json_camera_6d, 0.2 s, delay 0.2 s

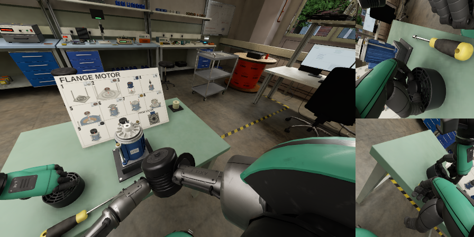R -311 358 258, -2 73 68, -67 -51 54, 48, tips 15 15 124, 21 78 125, 4 78 125, -13 79 121, -27 81 109. L -381 223 391, -18 45 87, -96 10 -25, 18, tips 17 -23 107, 17 -68 108, 7 -44 65, -9 -41 57, -21 -41 52. Base. Head -33 32. Camera 493, 8 -77 -63
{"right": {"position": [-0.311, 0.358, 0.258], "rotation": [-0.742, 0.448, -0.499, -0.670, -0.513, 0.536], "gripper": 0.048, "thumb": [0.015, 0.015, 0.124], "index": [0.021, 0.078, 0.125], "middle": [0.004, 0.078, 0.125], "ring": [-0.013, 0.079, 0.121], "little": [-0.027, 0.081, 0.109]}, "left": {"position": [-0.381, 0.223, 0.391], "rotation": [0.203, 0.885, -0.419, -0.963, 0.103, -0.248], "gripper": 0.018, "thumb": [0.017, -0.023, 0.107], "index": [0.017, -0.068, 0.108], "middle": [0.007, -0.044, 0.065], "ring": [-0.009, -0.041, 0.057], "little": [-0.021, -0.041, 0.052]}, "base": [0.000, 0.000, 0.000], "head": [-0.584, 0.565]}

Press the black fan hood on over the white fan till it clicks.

{"right": {"position": [-0.311, 0.358, 0.258], "rotation": [-0.742, 0.448, -0.499, -0.670, -0.513, 0.536], "gripper": 0.048, "thumb": [0.015, 0.015, 0.124], "index": [0.021, 0.078, 0.125], "middle": [0.004, 0.078, 0.125], "ring": [-0.013, 0.079, 0.122], "little": [-0.027, 0.080, 0.109]}, "left": {"position": [-0.379, 0.207, 0.379], "rotation": [0.203, 0.885, -0.419, -0.963, 0.103, -0.248], "gripper": 0.003, "thumb": [0.017, -0.027, 0.105], "index": [0.018, -0.062, 0.106], "middle": [0.007, -0.045, 0.063], "ring": [-0.010, -0.041, 0.056], "little": [-0.021, -0.042, 0.051]}, "base": [0.000, 0.000, 0.000], "head": [-0.583, 0.565]}
